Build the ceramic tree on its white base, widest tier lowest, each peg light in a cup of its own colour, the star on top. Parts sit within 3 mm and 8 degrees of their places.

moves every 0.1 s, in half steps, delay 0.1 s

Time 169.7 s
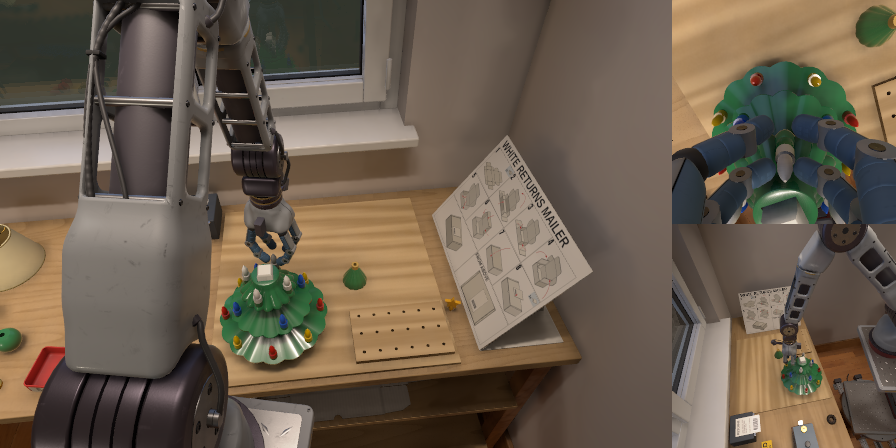C547 R464678399500600499597500475014t518485647i518515646m482516646r482484647e461527365

R502488501t500497500i500504500m500503500r500497500
R505480507500502500500t500498500i500502500m500502500r500498500
R519490525500504500500t500495500i500504500m500505500r500495500
R532510543500506500500i500503500
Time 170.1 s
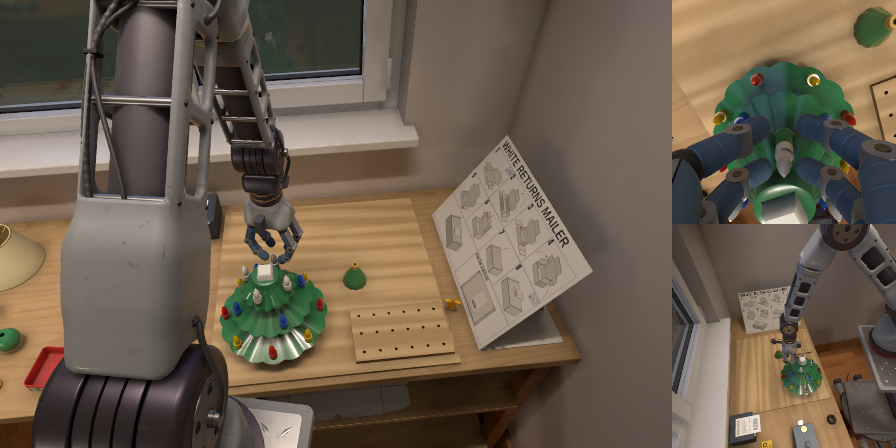C547 R464676400500600499597500474020t518482647i518518646m482518646r482482647e462526364

R555534542500506500500
R574548531m500501500r500499500
R585554519
R585556510502498501500
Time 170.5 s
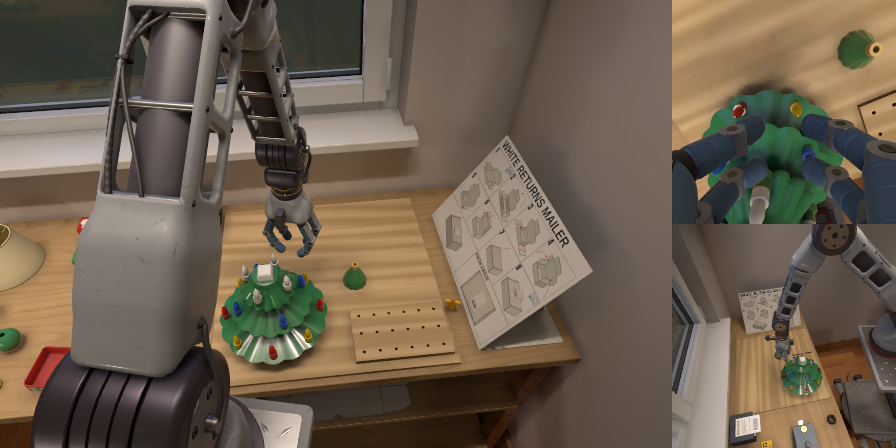C547 R477683408500600499596500471026t518479647i518521647m482521646r482479647e472536370

R585556505
R587556506501496498500
R582552506501496498500
R575550507500496500500
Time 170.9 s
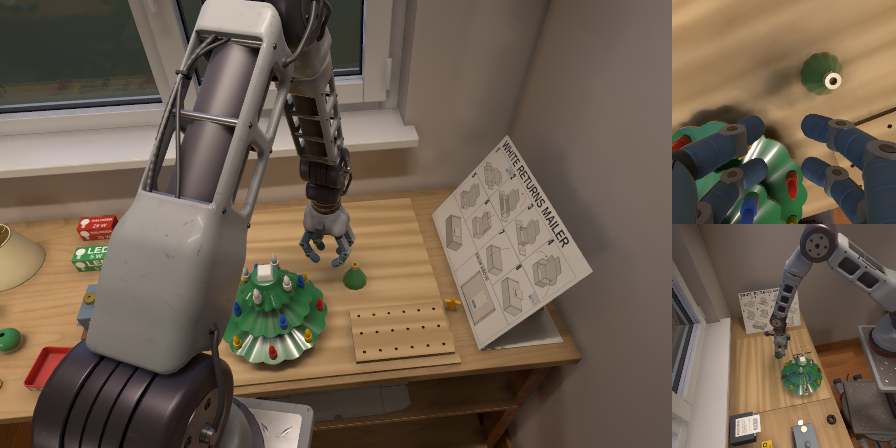C547 R494695409500600500596500473026t518479647i518521647m482521646r482479647e485546374

R553542507
R529534506501498498500
R512518504
hold
